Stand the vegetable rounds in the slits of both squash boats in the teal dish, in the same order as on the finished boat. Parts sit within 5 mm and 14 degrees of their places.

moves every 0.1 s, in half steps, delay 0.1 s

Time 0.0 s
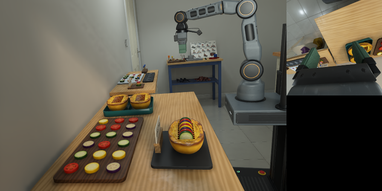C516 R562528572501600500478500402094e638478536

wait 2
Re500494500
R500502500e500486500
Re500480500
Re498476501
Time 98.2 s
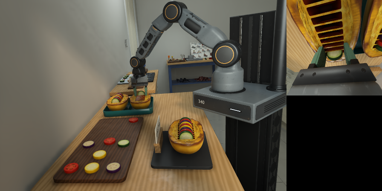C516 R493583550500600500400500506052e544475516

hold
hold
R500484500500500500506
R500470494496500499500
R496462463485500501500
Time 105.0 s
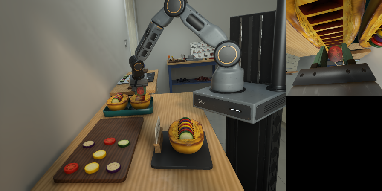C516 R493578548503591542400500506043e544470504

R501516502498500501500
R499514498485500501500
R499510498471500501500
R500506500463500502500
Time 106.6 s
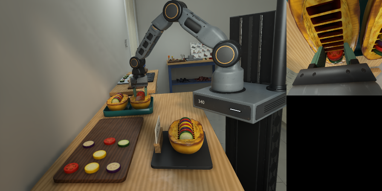C516 R492583547500600500400500506052e544474515

hold
hold
hold
hold
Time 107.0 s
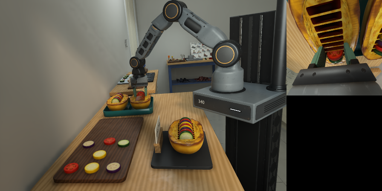C516 R492583547500600500400500506052e544474515

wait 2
R500498500500500500506
R503486501
R499472496498500501500
R487464467492500501500
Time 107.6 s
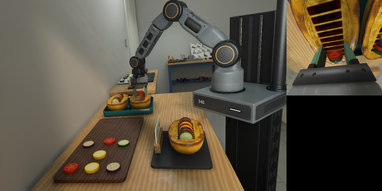C516 R493582547500600500400500506052e544473515

R471464434485500501500
R457474405479500501500
R448484384473500501500
R446490377471500501500
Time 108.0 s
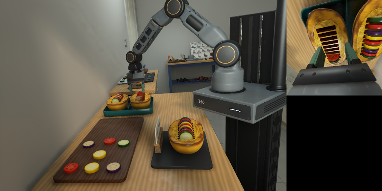C516 R487574534499599490400500506058e545470509

R447492374471500501500
R448496376471500501500
R446498377472500503500
R446500379472500503500
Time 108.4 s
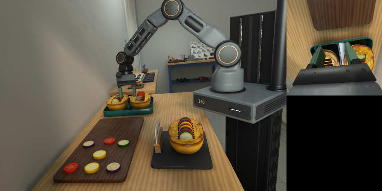C516 R475572507499595469400501506058e539473502

R446502379471500501500
R446504377471500501500
R446508379472500503500
R448510378472500503500
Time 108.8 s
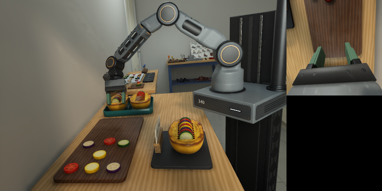C516 R463573480498587450400501506058e532480494

R449512380471500501500
R446516379471502501500
R447520381472502503500
R450526390472500503500
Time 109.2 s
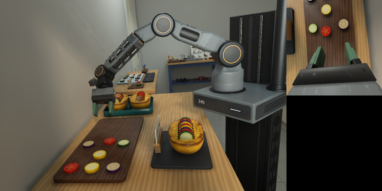C516 R452575454497574433400501506058e524491485

R457532405472500503500
R467536427475502502500
R476536449479502501500
R485532473485502501500
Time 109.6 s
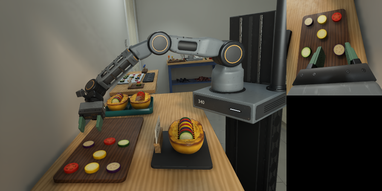C516 R442581432496560420400500505058e518510478

R494526489
R499514496
hold
hold
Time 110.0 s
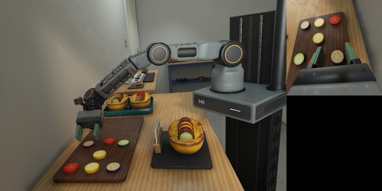C516 R441586428495554416400501506058e517518476

R499500503
hold
hold
hold
R499508503
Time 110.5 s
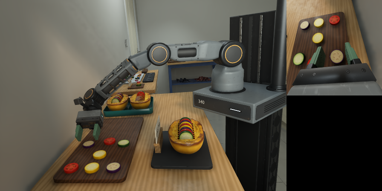C516 R440586429495554416400500506058e517518477

R495516504
R495518504
R499514503500500500497
R500512500500500500496
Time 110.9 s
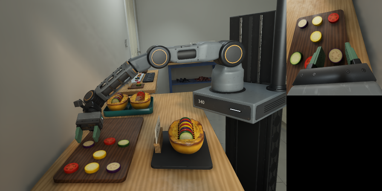C516 R440589429495554416400500506058e516522477

R500514500
hold
R500504500501500502497
hold
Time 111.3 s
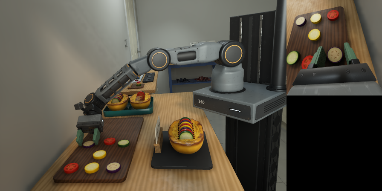C516 R440592429495554416400501506054e516524477

R500500500500500500497
hold
R500500500500500500497
hold
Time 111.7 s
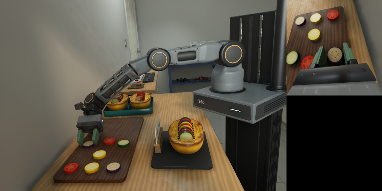C516 R440592429495554416400500506048e516524477

R500500500500500500497
hold
R500498500
R503488501508500499500
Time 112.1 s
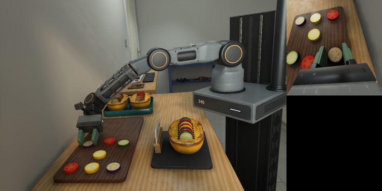C516 R440592429495554416400500506044e516524477

R504472507516500499500
R513452525525500498500
R523442549533500497500
R535442579537500498500
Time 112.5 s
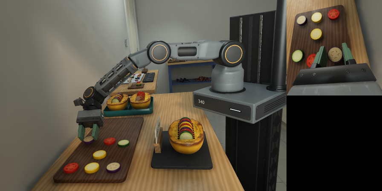C516 R441586432495564423400500506044e517513477

R546450598537500498500
R549462608537500496500
R550472612537500496500
R554480615537498498500
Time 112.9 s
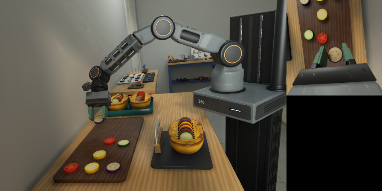C516 R450575452496582443400500507044e524490482

R554482617537498498500
R552488616537500496500
R552492617537500496500
R555494619537500496500
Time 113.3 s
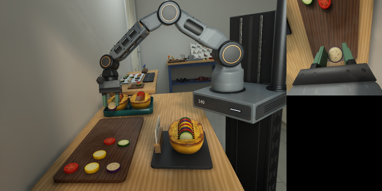C516 R462571477498595467400499506044e533477488

R555496621539500497500
R555500619539500497500
R554504621537500496500
R554506621537500496500
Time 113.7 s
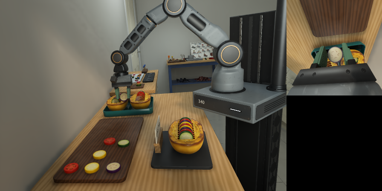C516 R474570502499600495400499506044e540470493

R554510621539500497500
R551512614539500497500
R547514600537500498500
R537518585533500497500
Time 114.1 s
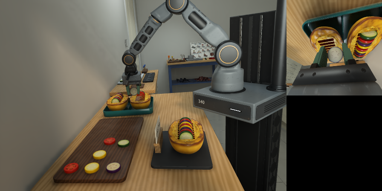C516 R485572528501598522400500506044e545467499

R528520564528502497500
R518518540518502498500
R509516520508500499500
R505508509
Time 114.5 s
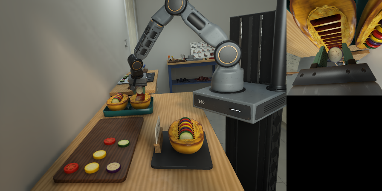C516 R492576542503591541400500506044e544468502

hold
hold
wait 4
R499506504
R498512507
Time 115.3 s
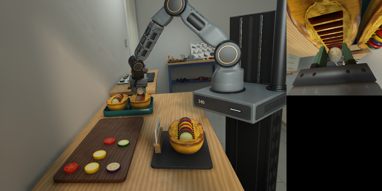C516 R492577543503591542400500506044e544469502

R497516505
R499516503498500501500
R502512499485500501500
R501508497469500502500
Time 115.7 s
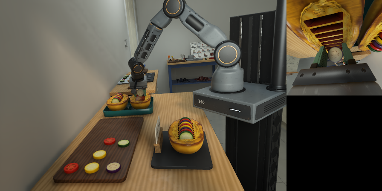C516 R492580544503591541400500506044e542471504

R499504498463500502500
R499504498463500502500
R501506496463500502500
R499508496465500503508
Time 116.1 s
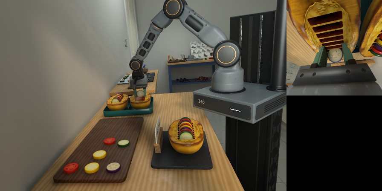C516 R492582544502599517400501506044e543471509

R499506498478500503500
R500504500492498501500
hold
hold
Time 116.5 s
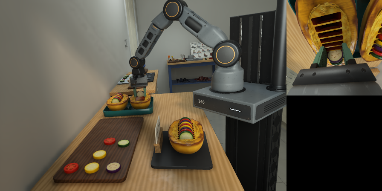C516 R492582543500600500400500506044e544473513

hold
hold
hold
R500486500500502500506
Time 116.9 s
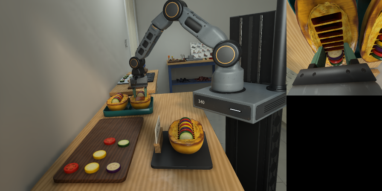C516 R492583543500600500400500505052e544473513

R498472494498502501500
R493464467492500501500
R484466434485498501500
R473474401481500500500
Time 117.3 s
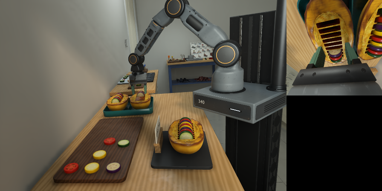C516 R491578540499600497400500506058e546470511

R469482382477500499500
R465490372475500500500
R466494374475500502500
R468496374473500503500
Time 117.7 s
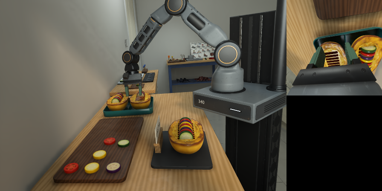C516 R485573516499598481400500506058e544468503

R467496372473500503500
R466498374473500503500
R466500374473500501500
R466502374475500500500
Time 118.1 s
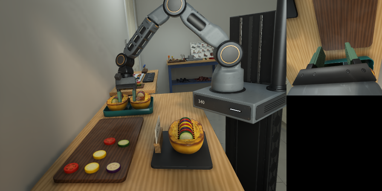C516 R476572485498592461400500506058e540470494

R466504374475500502500
R466504374473500503500
R466506374473500503500
R466510374473500503500
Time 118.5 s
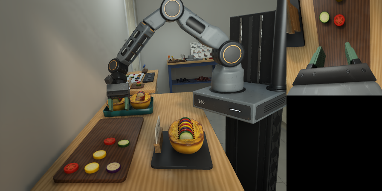C516 R470573461497584446400500506058e535475485

R466514374473500503500
R467518376475500502500
R468520380475502502500
R469524388473502503500
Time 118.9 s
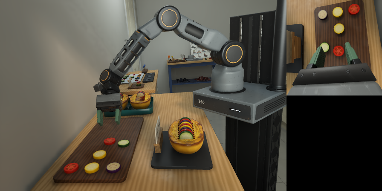C516 R462576430496571430400500505058e528484475

R472530400473500503500
R478536423477500501500
R484536446481500500500
R492530469487500500500
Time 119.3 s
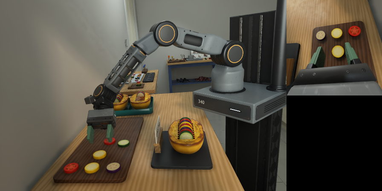C516 R456582410496558419400500505058e523499467

R496524489494502502500
hold
R498504501
hold
